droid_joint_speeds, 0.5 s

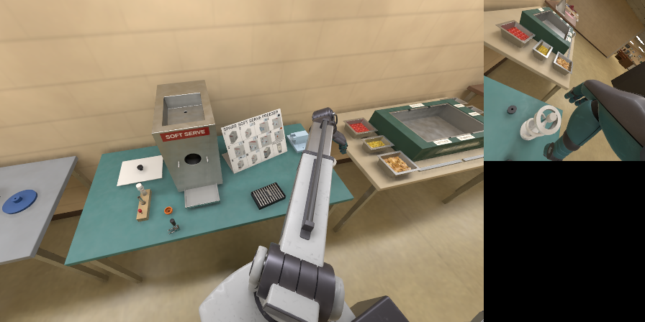R joints 47 90 157 -34 -78 73, 450 -570 280, 1 2 -100, -44 -90 -2, 93, tips 15 -7 122, 21 101 120, 4 102 123, -12 103 120, -28 100 100. Torso joints 704. Base. Head -26 48. Camera 24 135 962, 60 -29 -75, -43 -90 0

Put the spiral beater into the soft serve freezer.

[0.06, -0.04, 0.026, -0.03, 0.01, 0.05, 0.00, 0.000, 0.000, 0.000, 0.000, 0.000, 0.000, 0.000, 0.000, 0.000, 0.000, 0.000, 0.000, 0.000, 0.000, 0.000, 0.000, 0.000, 0.000, 0.000, 0.00, 0.00]
